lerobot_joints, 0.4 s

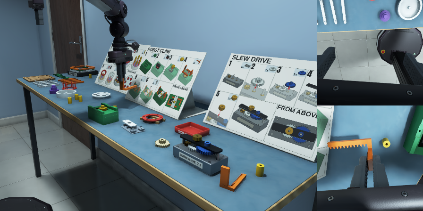R joints 93 27 -111 70 -72 9 16, 578 -189 148, 1 0 -100, -88 -47 0, 8. L joints 9 128 2 125 -76 38 127, 348 376 384, 0 0 -100, 0 -100 0, 110. Torso joints 809. Base. Camera 115 -1288 375, 49 82 -29, 86 -51 0
{"right_j1.pos": 93.1, "right_j2.pos": 27.2, "right_j3.pos": -111.5, "right_j4.pos": 70.4, "right_j5.pos": -71.5, "right_j6.pos": 8.7, "right_j7.pos": 16.2, "right_grip.pos": 8, "left_j1.pos": 9.1, "left_j2.pos": 128.4, "left_j3.pos": 2.3, "left_j4.pos": 124.9, "left_j5.pos": -75.6, "left_j6.pos": 37.6, "left_j7.pos": 127.4, "left_grip.pos": 100, "t1.pos": 809.0, "forward.pos": 0.0, "left.pos": 0.0, "turn_left.pos": 0.0}

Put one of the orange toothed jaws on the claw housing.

{"right_j1.pos": 104.4, "right_j2.pos": 37.0, "right_j3.pos": -115.7, "right_j4.pos": 90.7, "right_j5.pos": -72.7, "right_j6.pos": 11.0, "right_j7.pos": 59.7, "right_grip.pos": 0, "left_j1.pos": 9.2, "left_j2.pos": 128.5, "left_j3.pos": 2.4, "left_j4.pos": 124.8, "left_j5.pos": -75.7, "left_j6.pos": 37.9, "left_j7.pos": 127.4, "left_grip.pos": 100, "t1.pos": 806.6, "forward.pos": 0.0, "left.pos": 0.0, "turn_left.pos": 0.0}
